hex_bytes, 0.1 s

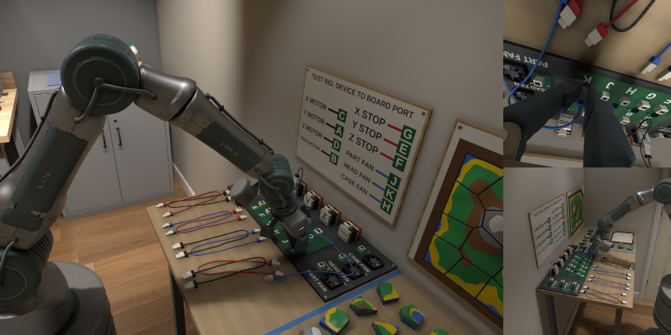R 144 592 662, 32 93 21, -47 -4 88, 10. Base. Camera 628, 2 49 87, 100 -5 0

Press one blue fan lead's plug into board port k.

7FF8017ED800800800FFF800800800
